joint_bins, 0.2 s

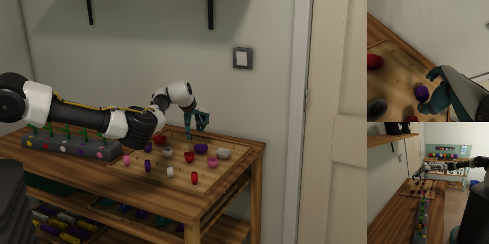R joints 10 65 72 45 -58 31, 420 -712 98, 0 0 -100, 74 -67 0, 68, tips 14 5 124, 23 88 125, 6 88 125, -10 40 66, -21 39 59. Torso joints 380. Base. Camera -957 -462 693, 92 -14 -37, -17 -98 -5

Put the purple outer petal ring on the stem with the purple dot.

140 119 108 126 134 110 181 128 128 128 128 128 128 128 128 128 128 128 128 128 128 128 128 128 128 128
